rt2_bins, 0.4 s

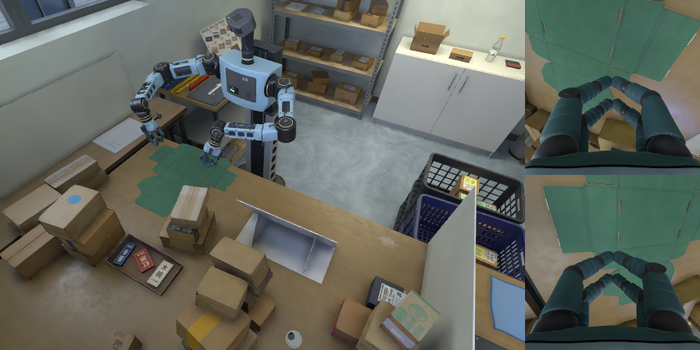R 514 -271 146, -3 27 -96, -10 96 27, 0, tips 19 -5 130, 19 8 130, -19 7 130, -19 -7 130. L 484 61 151, 17 -26 -95, -33 90 -30, 0, tips 19 5 130, 19 -8 130, -19 -7 130, -19 7 130. Base. Camera 1253 863 1186, -59 -37 -72, -55 83 3

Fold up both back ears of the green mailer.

0 128 128 128 128 128 128 255 128 128 128 128 128 128 128 128 128 128 128 128 122 131 126 127 139 91 255 128 128 128 128 128 128 128 128 128 128 128 128 128 128 128
